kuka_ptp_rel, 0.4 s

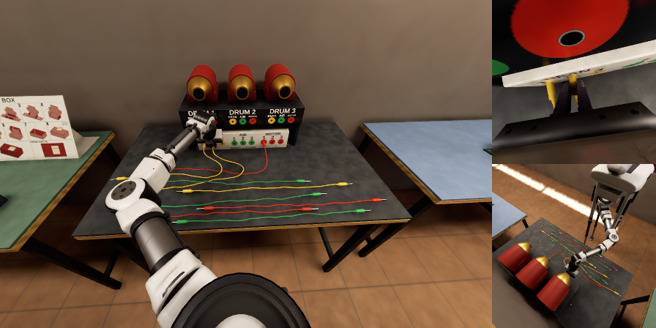R joints -48 84 85 74 -70 -67 -28, 952 114 849, 48 -1 -88, -1 -100 0, 12. Torso joints 587. Base. Head -4 44. Camera 252 -5 1382, 72 -5 -69, -6 -100 0

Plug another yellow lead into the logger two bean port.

PTP_REL {A1 -0.11, A2 -0.05, A3 0.07, A4 0.25, A5 0.30, A6 0.10, A7 -0.47}
GRIP(27.2)
